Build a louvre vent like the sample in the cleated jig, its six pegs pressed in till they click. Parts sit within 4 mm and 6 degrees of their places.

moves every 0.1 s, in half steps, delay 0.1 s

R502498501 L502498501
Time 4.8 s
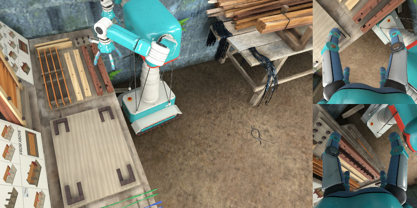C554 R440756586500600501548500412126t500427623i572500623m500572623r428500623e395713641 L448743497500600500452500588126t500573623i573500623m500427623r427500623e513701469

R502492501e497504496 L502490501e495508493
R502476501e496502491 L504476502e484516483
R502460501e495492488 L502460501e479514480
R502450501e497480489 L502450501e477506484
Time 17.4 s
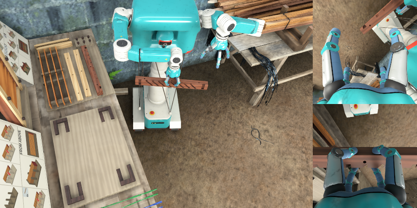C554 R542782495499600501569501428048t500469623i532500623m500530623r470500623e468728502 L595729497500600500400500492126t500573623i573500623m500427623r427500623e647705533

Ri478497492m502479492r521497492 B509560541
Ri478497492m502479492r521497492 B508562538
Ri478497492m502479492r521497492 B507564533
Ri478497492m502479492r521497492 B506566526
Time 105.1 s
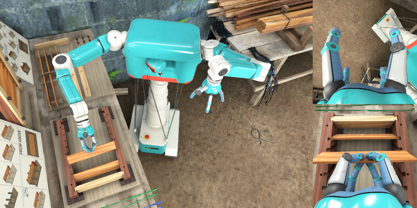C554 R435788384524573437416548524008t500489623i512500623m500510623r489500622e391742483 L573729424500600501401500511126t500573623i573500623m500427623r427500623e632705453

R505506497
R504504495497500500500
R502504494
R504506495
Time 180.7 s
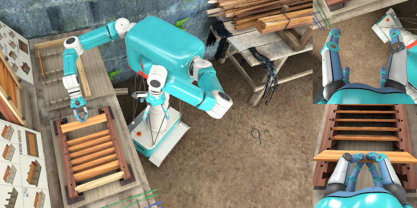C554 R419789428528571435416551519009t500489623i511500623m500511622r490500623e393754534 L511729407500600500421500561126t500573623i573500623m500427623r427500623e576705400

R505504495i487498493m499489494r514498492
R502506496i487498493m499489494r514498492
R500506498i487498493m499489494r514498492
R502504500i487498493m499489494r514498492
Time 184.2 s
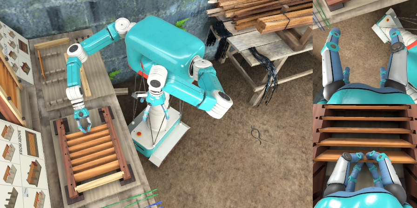C554 R422800418528571435416551519013t500487623i513500623m500513623r488500624e399759525 L511729407500600500421500561126t500573623i573500623m500427623r427500623e576705400

Rt500490500i510500499m500510500r488500499
Ri510500500m500508501r490500500
Rt500495501i507500500r493500500
Ri502500500
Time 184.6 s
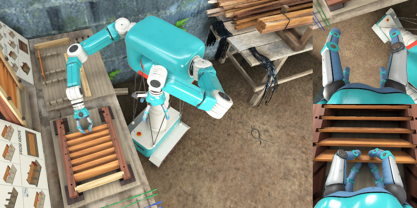C554 R422801418528571435416551519030t500477623i522500623m500521623r478500623e399759525 L511729407500600500421500561126t500573623i573500623m500427623r427500623e576705400

R501494504
R496482516m500501500
R488464531
R480440548
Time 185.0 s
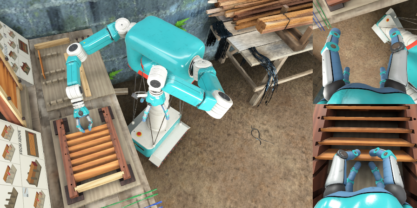C554 R421798420528571435416550519032t500477624i523500623m500522623r477500623e398759526 L511729407500600500421500561126t500573623i573500623m500427623r427500623e576705400

R472426561502496500500
R456436575506486503500
R443458585509476505500
R434480590513468508500e481472558
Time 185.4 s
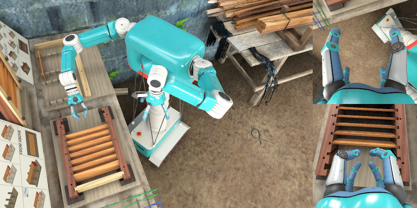C554 R414786434531573439414549515032t500477624i523500623m500523623r477500623e392752537 L511729407500600500421500561126t500573623i573500623m500427623r427500623e576705400

R430492590515464510500e486474549
R428496590515462512500e489476539
R430498590515462512500
R428496592512462514500
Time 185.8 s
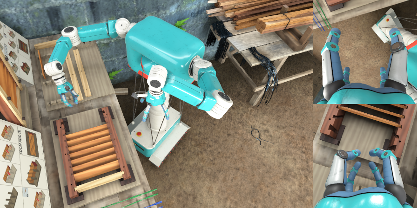C554 R399785454538581456409541497032t500477624i523500623m500523623r477500623e388747548 L511729407500600500421500561126t500573623i573500623m500427623r427500623e576705400

R428496590512464514500
R428498590512464516500
R430498590510462515500
R430498592508462517500
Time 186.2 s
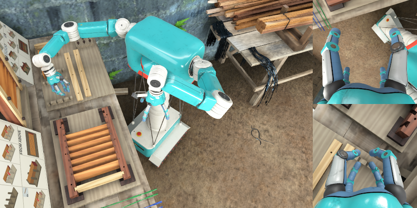C554 R383785474539588474409533475032t500477624i523500623m500523623r477500623e387743554 L511729407500600500421500561126t500573623i573500623m500427623r427500623e576705400

R430498592508464517500
R430498592508464519500
R430500592508464519500e500476530
R430500592506464519500
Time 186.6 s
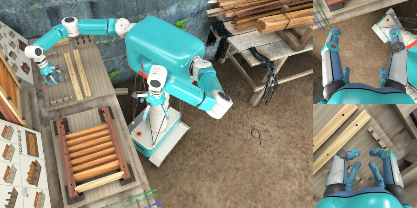C554 R368785493532594489415524452032t500477624i523500623m500523623r477500623e387739561 L511729407500600500421500561126t500573623i573500623m500427623r427500623e576705400

R432496590504464519500
R432498592502462518500
R430498592499462520500
R430498592499464520500
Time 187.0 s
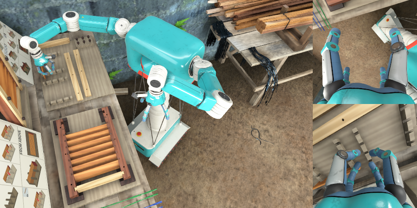C554 R352785513521598498429515431032t500477624i523500623m500523623r477500623e388735568 L511729407500600500421500561126t500573623i573500623m500427623r427500623e576705400

R432498592499464520500
R432498590498464518500
R432498590496464518500
R442504579496468516500
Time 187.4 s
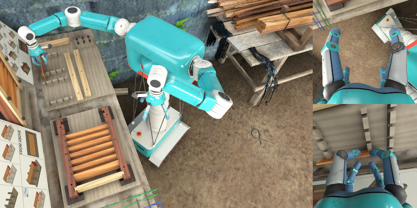C554 R337785533508600501448505415032t500477624i523500623m500523623r477500623e389733576 L511729407500600500421500561126t500573623i573500623m500427623r427500623e576705400

R454510563498474514500e508492519
R473516537499486508500
R490518515499494504500
R500514502
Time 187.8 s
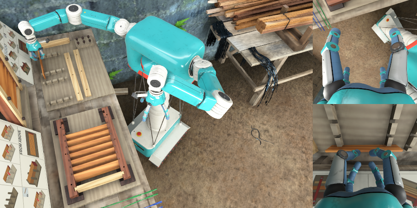C554 R328788544501600500462500408032t500477624i523500623m500523623r477500623e390732581 L511729407500600500421500561126t500573623i573500623m500427623r427500623e576705400

hold
hold
hold
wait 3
R500510502
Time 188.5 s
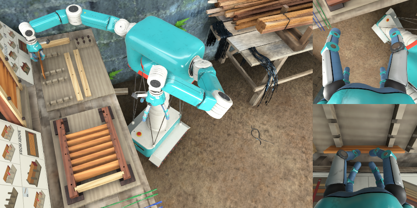C554 R328790544500600500462500407032t500477624i523500623m500523623r477500623e390732581 L511729407500600500421500561126t500573623i573500623m500427623r427500623e576705400

R499524504502502500500
R499534504
R500536502
R502530500
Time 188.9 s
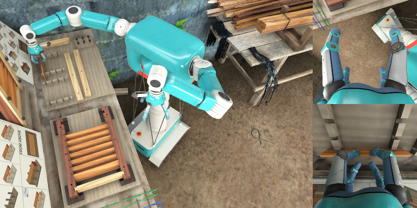C554 R328796544500600501461501408032t500477624i523500623m500523623r477500623e390734580 L511729407500600500421500561126t500573623i573500623m500427623r427500623e576705400

R502522500
R500510500
R500502502
hold
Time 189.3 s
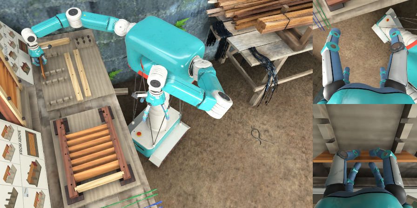C554 R328800544500600501461501408032t500477624i523500623m500523623r477500623e390737580 L511729407500600500421500561126t500573623i573500623m500427623r427500623e576705400

hold
Rt500506499i496500500m500495500r505500500
hold
Rt500506500m500495500r505500500
Rt500504500i496500500m500495500r506500500
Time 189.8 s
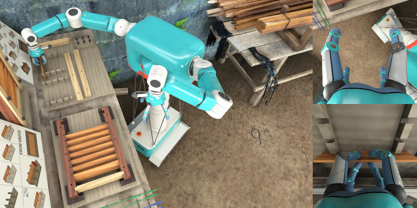C554 R328800544500600501461501408023t500482623i520500623m500519623r481500623e390737580 L511729407500600500421500561126t500573623i573500623m500427623r427500623e576705400

Rt500504500i496500500m500495500r505500500
Rt500505500i496500500m500495500r506500500
Rt500505500i496500500m500495500r506500500
Rt500505500i496500500m500495500r506500500
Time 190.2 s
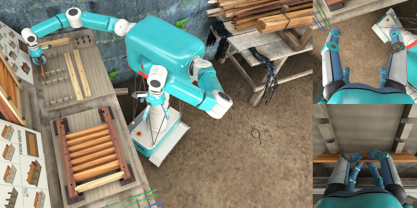C554 R328800544500600501461501408013t500487623i516500623m500514623r486500624e390737580 L511729407500600500421500561126t500573623i573500623m500427623r427500623e576705400

Rt500499499i496500500m500499499r501500499
Rt500499499i495500500m500500499
Rt500503499i499500500m500497499r504500498
Rt500507498i495500497m500492497r510500496
Rt500510496i491500494m500487494r515500493
Rt500511495i487500493m500485492r516500492
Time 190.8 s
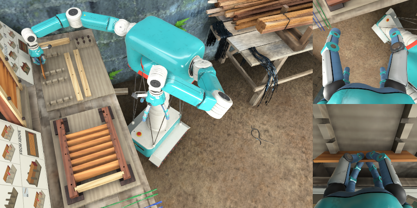C554 R328800544500600501461501408010t500489623i512500623m500512623r488500624e390737580 L511729407500600500421500561126t500573623i573500623m500427623r427500623e576705400

hold
Ri489500494
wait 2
R502474500
R502448500
R507420495500502500500
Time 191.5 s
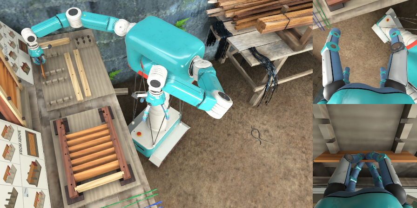C554 R328799544500600501461501408008t500489624i511500622m500511623r489500624e390736580 L511729407501600500421500561126t500573623i573500623m500427623r427500623e576705400

R516406484502508496500
R538426456503520490500
R559456429504532484500
R571484414505538480500
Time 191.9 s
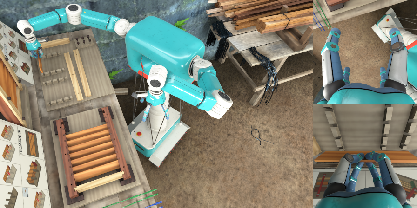C554 R332782540503600502455503411008t500490624i511500622m500511623r489500624e390730579 L511729407500600500421500561126t500573623i573500623m500427623r427500623e576705400

R574496411503540480500
R574502411501540480500e492508467
R576502411499542480500
R574502413499542480500
